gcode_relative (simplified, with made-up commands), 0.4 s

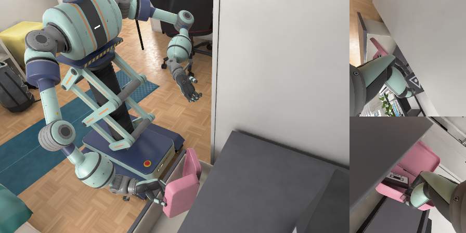R 618 -344 526, 96 -28 -4, 27 96 -6, 0, tips 15 37 124, 21 47 125, 3 51 125, -12 53 122. L 566 45 803, 71 -50 49, -40 29 87, 44, tips 15 -17 124, 21 -76 125, 4 -76 125, -12 -77 121. Camera 923 -615 1385, -43 57 -70, 85 51 -10

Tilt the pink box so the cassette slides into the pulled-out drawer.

T1 G91 G1 X-6.2 Y-3.2 Z12.6 A-7.5 B-9.8 C3.9 S0.1
T2 G91 G1 X0.0 Y0.0 Z0.0 A0.0 B0.0 C0.0 S43.5
